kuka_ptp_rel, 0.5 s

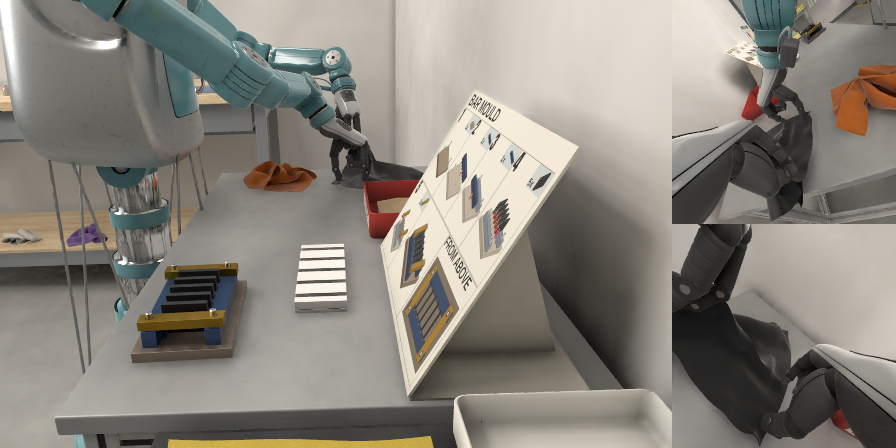R joints 54 -14 -86 57 11 -80 92, 470 107 27, 0 -1 -100, 98 -21 0, 29, tips 15 16 125, 15 77 126, 6 44 74. L joints 35 47 -39 85 84 -64 -56, 467 265 66, 0 0 -100, -34 94 0, 0, tips 13 -48 120, 22 -47 123, 4 -55 125. Torso joints 371. Base. Camera 428 -1217 383, 0 94 -34, 100 -1 -3

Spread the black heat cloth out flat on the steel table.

R: PTP_REL {A1 -0.15, A2 -0.84, A3 -1.32, A4 -2.69, A5 0.43, A6 2.05, A7 0.78}
R: GRIP(29.4)
L: PTP_REL {A1 -0.03, A2 -0.06, A3 -0.01, A4 -0.17, A5 0.02, A6 0.03, A7 -0.14}
